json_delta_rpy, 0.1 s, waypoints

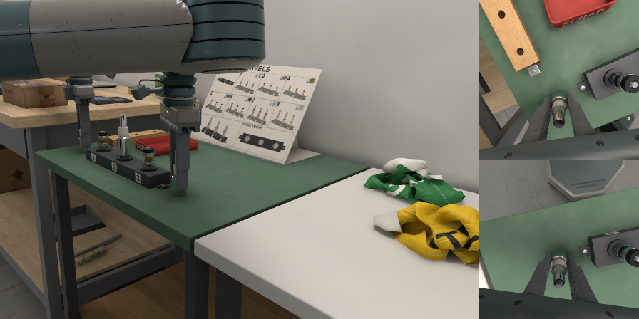R 506 -248 35, 0 0 -100, 28 96 0, 33. L 475 201 36, 0 0 -100, -21 -98 0, 33. Base. Camera 47 -940 323, 65 71 -28, 74 -67 4

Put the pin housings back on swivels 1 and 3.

{"right": {"position": {"x": 0.1, "y": 0.1, "z": 10.0}, "rotation": {"roll": 0.0, "pitch": 0.3, "yaw": 0.0}, "grip": 0.18}, "left": {"position": {"x": 0.0, "y": 0.0, "z": 10.0}, "rotation": {"roll": -0.3, "pitch": 0.0, "yaw": -0.3}, "grip": 0.00}, "base": {"forward": 0.3, "left": -0.8, "turn_left": 0.0}}
